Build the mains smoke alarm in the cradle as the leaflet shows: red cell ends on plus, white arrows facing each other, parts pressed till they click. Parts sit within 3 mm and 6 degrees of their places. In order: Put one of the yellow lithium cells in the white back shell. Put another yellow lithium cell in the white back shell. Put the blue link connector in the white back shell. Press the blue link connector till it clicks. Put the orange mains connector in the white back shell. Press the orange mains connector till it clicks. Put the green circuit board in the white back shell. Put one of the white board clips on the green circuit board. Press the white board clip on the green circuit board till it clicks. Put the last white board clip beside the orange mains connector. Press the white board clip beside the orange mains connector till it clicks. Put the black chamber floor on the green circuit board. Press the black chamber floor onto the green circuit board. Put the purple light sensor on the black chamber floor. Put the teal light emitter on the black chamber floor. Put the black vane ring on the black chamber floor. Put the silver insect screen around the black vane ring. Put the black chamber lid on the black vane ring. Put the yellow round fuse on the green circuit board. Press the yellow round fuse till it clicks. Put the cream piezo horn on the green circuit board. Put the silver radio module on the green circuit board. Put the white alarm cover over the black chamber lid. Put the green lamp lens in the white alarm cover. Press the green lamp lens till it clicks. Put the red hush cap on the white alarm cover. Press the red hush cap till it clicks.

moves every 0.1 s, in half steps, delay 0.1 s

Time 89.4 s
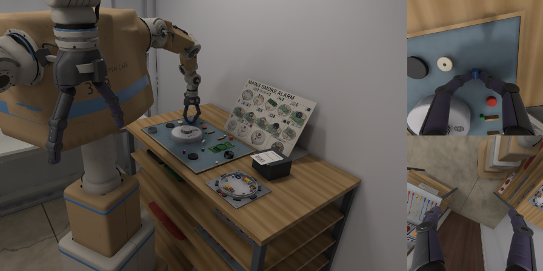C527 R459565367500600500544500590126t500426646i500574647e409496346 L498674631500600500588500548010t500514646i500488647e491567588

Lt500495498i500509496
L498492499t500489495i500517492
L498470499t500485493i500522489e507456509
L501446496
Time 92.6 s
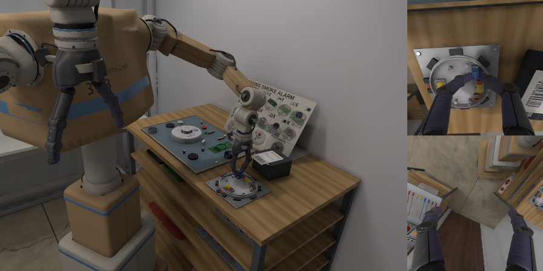C527 R459565367500600500544500590126t500426646i500574647e408495347 L549670505500600500581500559006t500513645i500490646e525575545

L495502502
L495504502
L497508501
L498508499
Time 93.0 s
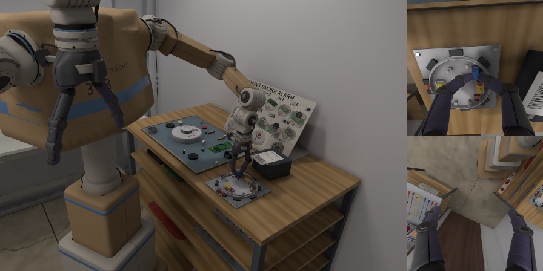C527 R459565367500600500544500590126t500426646i500574647e408495346 L549672505500600500581500559006t500513645i500490646e525576545

L498508499
L497508501
L497510501
L497510501
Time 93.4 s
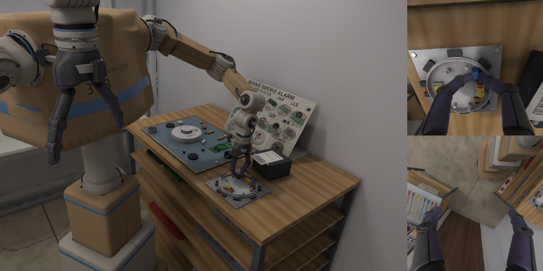C527 R459565367500600500544500590126t500426646i500574647e408495346 L549674505500600500581500559006t500513645i500490646e525577545

L497494501
hold
hold
hold
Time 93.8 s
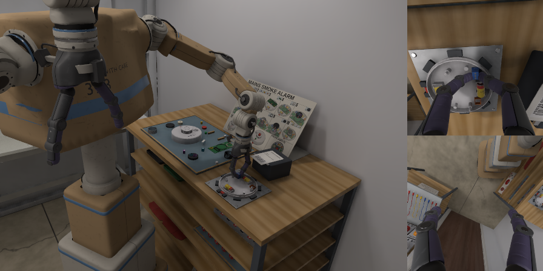C527 R459565367500600500544500590126t500426646i500574647e408495347 L549674505500600500581500559006t500513645i500490646e525577544

hold
hold
Lt500491497i500513495
Lt500499499i500502499
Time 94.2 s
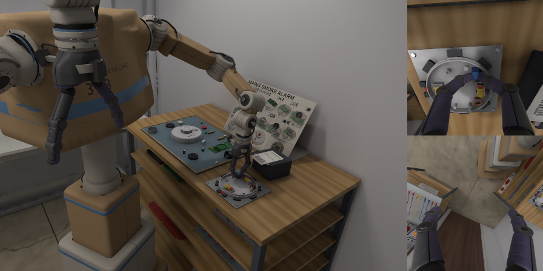C527 R459565367500600500544500590126t500426646i500574647e408495347 L549674505500600500581500559006t500513645i500490646e525577545

L497496501t500502500i500498500
Lt500504500i500497500
hold
hold
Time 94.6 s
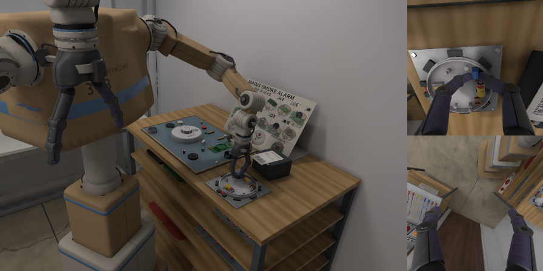C527 R459565367500600500544500590126t500426646i500574647e408495346 L549674504500600500581500559011t500514645i500487647e525577545

Lt500503501
Lt500504501
L499492504
L497478507t500504501
L496472511t500504501
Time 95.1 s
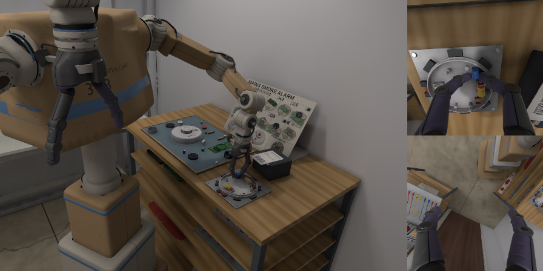C527 R459565367500600500544500590126t500426646i500574647e408495346 L549673505500600500581500559013t500516645i500486647e525576546

L495480507t500501501i500498500
Lt500499500i500497500
hold
Lt500499500
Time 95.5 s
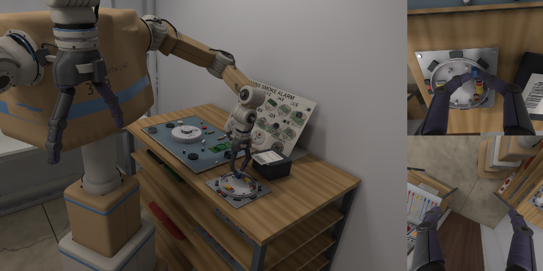C527 R459565367500600500544500590126t500426646i500574647e408495346 L548670506500600500581500559017t500518646i500485647e525575547

L498498499t500496500i500505500
L498500499
L498502499t500496500i500505500
L498502499t500496501i500505500
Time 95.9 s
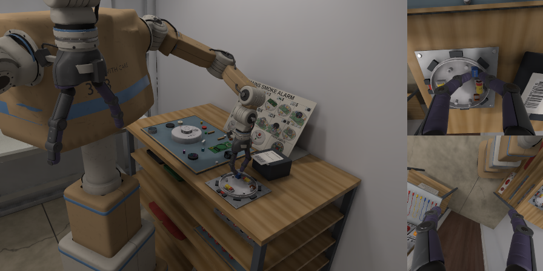C527 R459565367500600500544500590126t500426646i500574647e408495347 L548670506500600500581500559011t500514646i500487647e525575547

L498502499t500496500i500505500
L497502501t500495500i500506500
L497504501t500495500i500505500
L497508501t500495500
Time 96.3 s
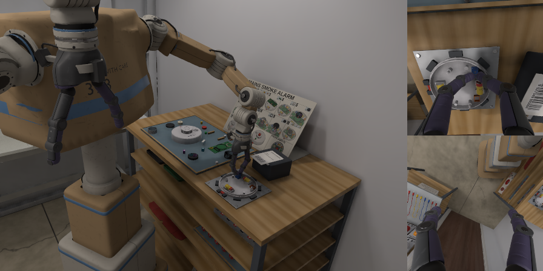C527 R459565367500600500544500590126t500426646i500574647e408495346 L548671505500600500581500559000t500509646i500492647e525575546

L497514501t500489495i500518492
L497518503t500476485i500536476
L499518504t500467475i500548458
L498518506t500466475
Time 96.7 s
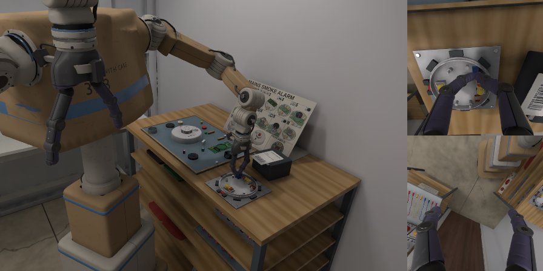C527 R458565367500600500544500590126t500426646i500574647e409495346 L548671505500600500581500559000t500506645i500494646e525576546

L498514506
L498506506
L498500506
hold
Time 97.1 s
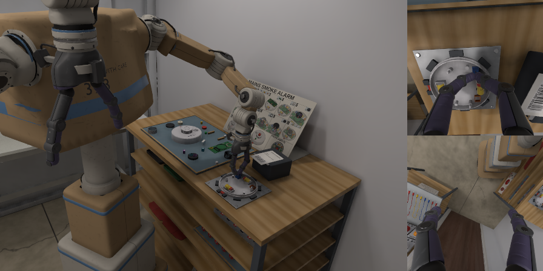C527 R459566367500600500545500590126t500426646i500574647e409495347 L548671505500600500581500559000t500506645i500494646e525576546

hold
hold
L499500504
L497498501500500500500
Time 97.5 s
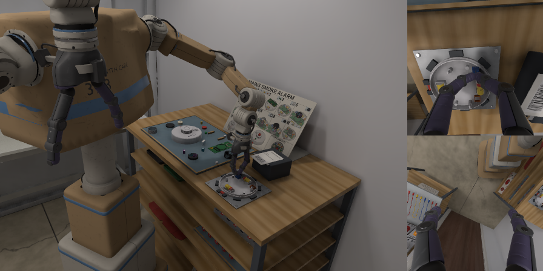C527 R459565367500600500544500590126t500426646i500574647e408495347 L548671505500600499581500559000t500506645i500494646e525576546

hold
hold
hold
Lt500467476i500546460
L499498504t500479486i500533476
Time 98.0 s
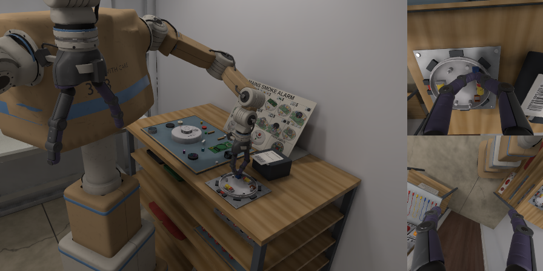C527 R459565367500600500544500590126t500426646i500574647e408495346 L548671505500600499581501559000t500506645i500494646e525576546

L499500504t500501497i500505494
Lt500516500i500484500
L499498504t500519501i500480501
Lt500515502i500481502
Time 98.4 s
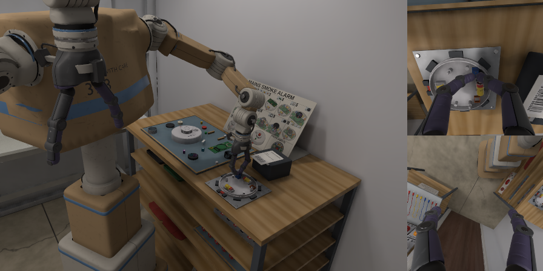C527 R459565367500600500544500590126t500426646i500574647e408495347 L548672506500600499581500559011t500515644i500488645e525576546

L498496499501500498500t500505501i500492501
Li500499501
L497492501
L497476507500496500500i500501500
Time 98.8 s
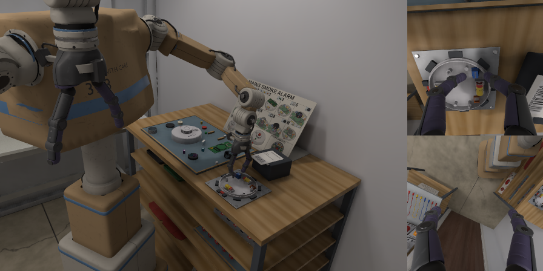C527 R459565367500600500544500590126t500426646i500574647e408495346 L548671506501600500581500559032t500524646i500476647e525576547

L498462523500486500500
L497464559500472500500
L498474591500458500500
L497484616499450502500
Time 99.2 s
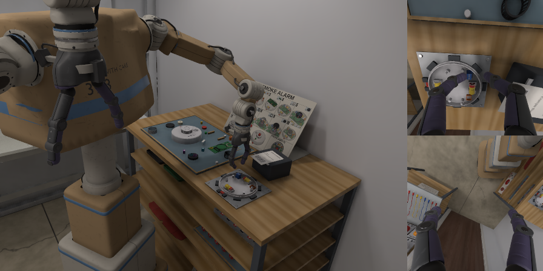C527 R459565367500600500544500590126t500426646i500574647e408495346 L548665517501600500568499574032t500524646i500476647e522571558

L499490621499448502500
L498492623500446500500
L498494619500448500500
L498494619500448500500
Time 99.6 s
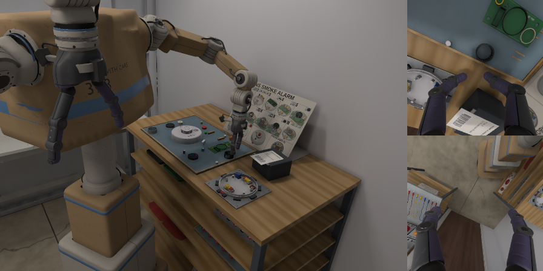C527 R459565367500600500545500590126t500426646i500574647e408495346 L548663544500600500534500594032t500524646i500476647e513565573

L498494617500448500500
L498494619500448500500
L497496621500448500500
L497502616500448500500
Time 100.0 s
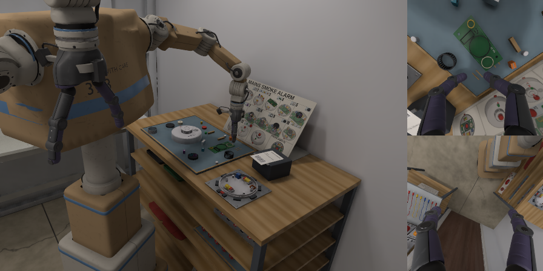C527 R459565367500600500544500590126t500426646i500574647e408495346 L548663570500600500495500600032t500524646i500476647e507559581

L498508608502452501500
L498518574503464499500
L496524539501478498500
L496516516501490498500
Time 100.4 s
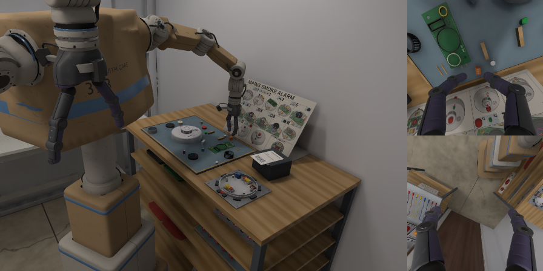C527 R459565367500600500545500590126t500426646i500574647e408496346 L548667587500600500468500595032t500524646i500476647e506562580

hold
hold
hold
L497512497t500495500i500505500
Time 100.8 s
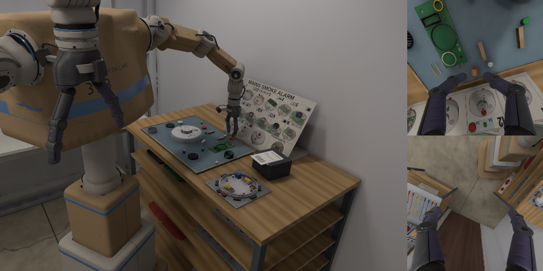C527 R459565367500600500544500590126t500426646i500574647e408496346 L548668588500600500467500594032t500524646i500476647e506562580

L497526497
L497528497t500495500i500505500
L496520499t500495500i500505500
L498510499t500495500i500505500
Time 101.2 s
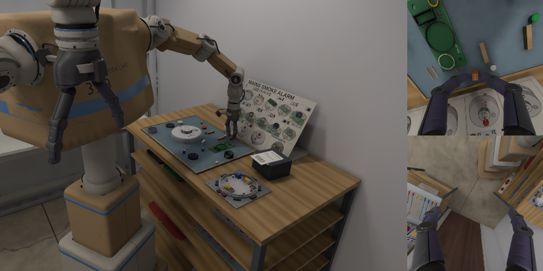C527 R459565367500600500544500590126t500426646i500574647e408495346 L548674587500600500467500594019t500518646i500482647e507567578

Lt500495500i500505500
Lt500495500i500505500
Lt500495500i500505500
Lt500499500i500501500
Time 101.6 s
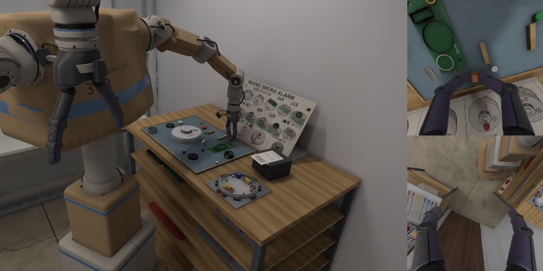C527 R459565367500600500544500590126t500426646i500574647e408496346 L548675587500600500467500594010t500513646i500486647e508567577

L496496499t500495497i500509496
Lt500489495i500517492
Lt500485493i500522489
L496492499
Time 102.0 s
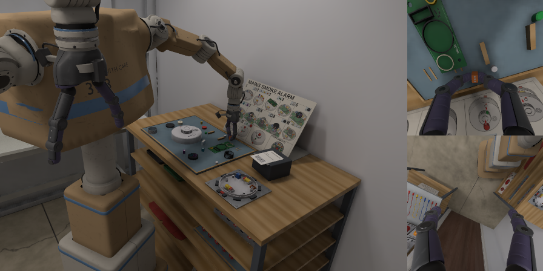C527 R459565367500600500544500590126t500426646i500574647e408495346 L548675587500600500467500594007t500512646i500488646e507567577

L496470499
L498448495500502500500i500522490
L495446473500512500500
L493458444500524500500
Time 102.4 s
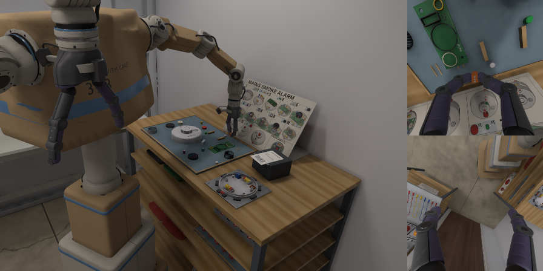C527 R459565367500600500544500590126t500426646i500574647e408495346 L548667585500600501470499596006t500511646i500488646e505561581

L493472412499534502500
L494480386499542502500
L497488377498544499500
L499494378498544499500e531518469
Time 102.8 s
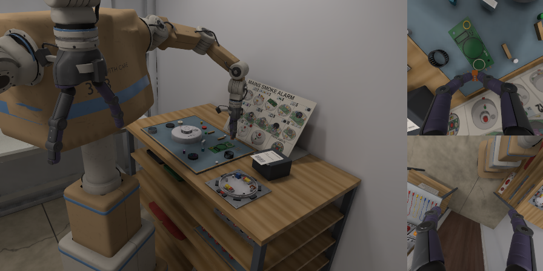C527 R459565367500600500545500590126t500426646i500574647e408495346 L547663563500600501499499600006t500511646i500489646e507560580

L503496375500546500500
L507494379500544500500
L511494376499544502500
L513494376499544502500
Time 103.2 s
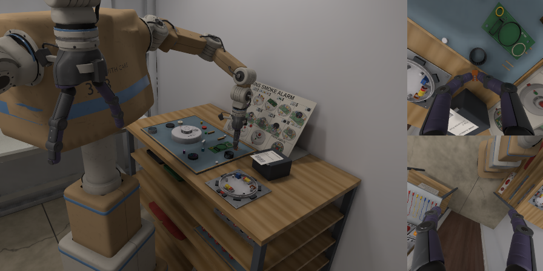C527 R459565367500600500544500590126t500426646i500574647e408495347 L549662540500600500528500596006t500511646i500489646e514564573

L517496376500544500500
L520496379500544500500
L523496378500544500500e545510393
L524500381500544500500e542496383
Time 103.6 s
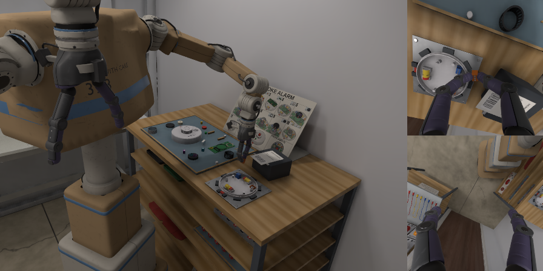C527 R459565367500600500544500590126t500426646i500574647e408495347 L554662510499600500561501579006t500511646i500489646e526571549

L526510392501540498500
L527522407501536498500
L516536442501524498500
L504540478499510497500
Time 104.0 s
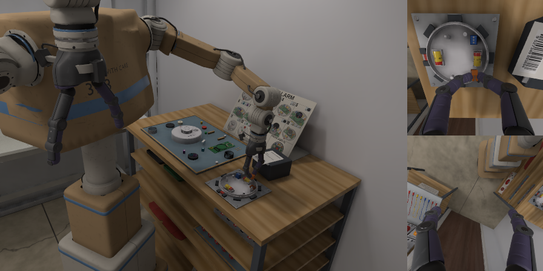C527 R459565367500600500544500590126t500426646i500574647e408495347 L560667490499600501580500561006t500511646i500489646e530572526

L498526499
hold
hold
L497498501500500500500
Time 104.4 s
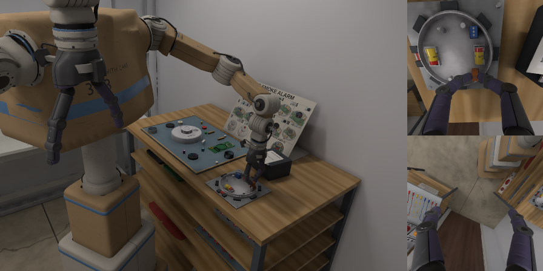C527 R459565367500600500544500590126t500426646i500574647e408495347 L560671490500600500580500560006t500511646i500489646e529574525

hold
L497496501
hold
hold
L497496503
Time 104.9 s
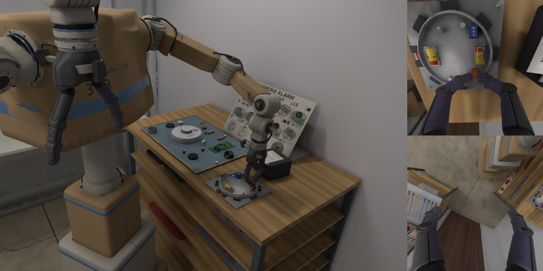C527 R459565367500600500544500590126t500426646i500574647e408495346 L560671490500600500580500560006t500511646i500489646e529574525

hold
L497498503
hold
hold
hold
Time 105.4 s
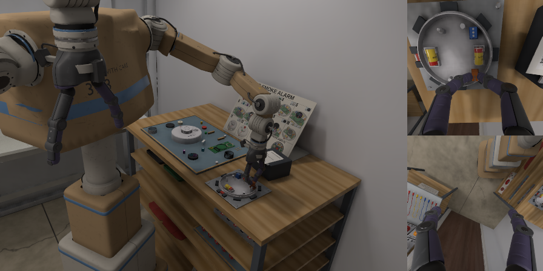C527 R459565367500600500544500590126t500426646i500574647e408495346 L560671490500600500580500560006t500511646i500489646e529574525

L498498499
L501500496
L502502494
L501504498
L498506499
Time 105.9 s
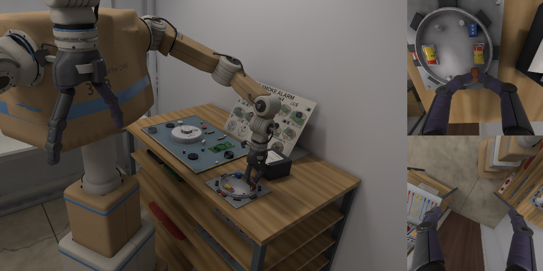C527 R459565367500600500544500590126t500426646i500574647e408495346 L561672489500600500580500560006t500511645i500488646e529575523

L497508501499500497500
L497508501
L497496501500500500500
hold
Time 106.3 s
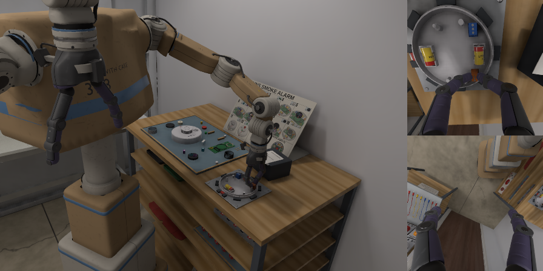C527 R459565367500600500544500590126t500426646i500574647e408495347 L560673489501600500580500560006t500511645i500488646e529575523

hold
hold
L497496501
hold
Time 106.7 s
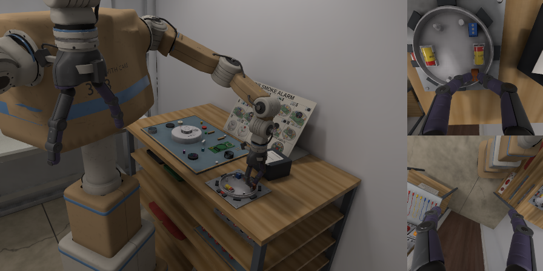C527 R459565367500600500544500590126t500426646i500574647e408495347 L561673489500600500580500560006t500511645i500488646e529575522

hold
L498494499
L498492499498500499500
L499492502
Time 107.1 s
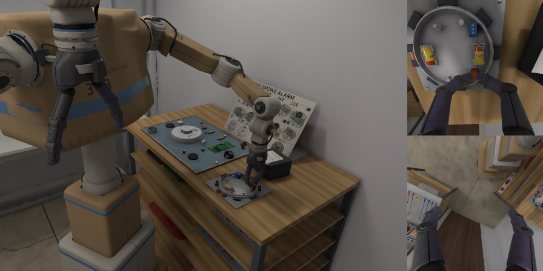C527 R459565367500600500544500590126t500426646i500574647e408495347 L561672489500600500580500560006t500511645i500488646e529575523

L499496504
L497502501
L497508501
L497510501
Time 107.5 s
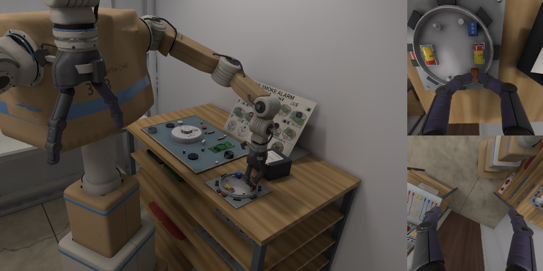C527 R459565367500600500544500590126t500426646i500574647e408495347 L561673489500600499580500560006t500511645i500488646e529575523

L497494501
hold
hold
hold
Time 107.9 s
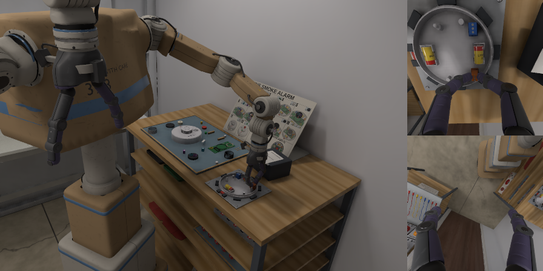C527 R459565367500600500545500590126t500426646i500574647e408495347 L561673489500600499580500560006t500511645i500488646e529575523

hold
hold
hold
L499496502
